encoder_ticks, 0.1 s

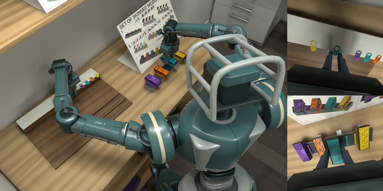R joints 106 5 -118 59 -62 77 13, 563 -36 894, -1 1 -100, 55 -83 -1, 37. L joints 92 62 -96 65 -88 86 33, 517 498 861, 1 0 -100, 49 -87 0, 17. Torso joints 308. Base. Camera -337 350 1876, 58 -15 -80, -29 -96 -3
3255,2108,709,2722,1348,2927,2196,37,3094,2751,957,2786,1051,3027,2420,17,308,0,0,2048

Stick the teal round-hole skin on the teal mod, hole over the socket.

3247,2080,734,2674,1406,2995,2233,0,3094,2750,957,2786,1051,3026,2420,15,308,0,0,2048
